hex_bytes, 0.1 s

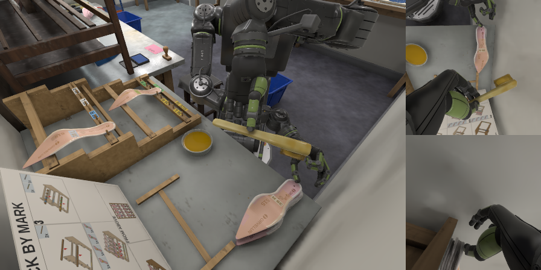R 312 546 300, -24 27 -93, 96 -10 -27, 40, tips 14 19 125, 24 74 125, 7 74 125, -10 40 66, -22 39 59. L 90 274 262, -16 30 -94, -16 -95 -28, 4, tips 13 -38 123, 21 -56 127, 4 -58 126, -12 -57 120, -28 -65 110. Base. Camera 1387, -1 75 67, 100 1 0

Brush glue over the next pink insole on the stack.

8008008008008008009278008008008008008008008008008008008008008008008016EC82979A7417DFFFF800800800800800800800800800800800800800800800800800800
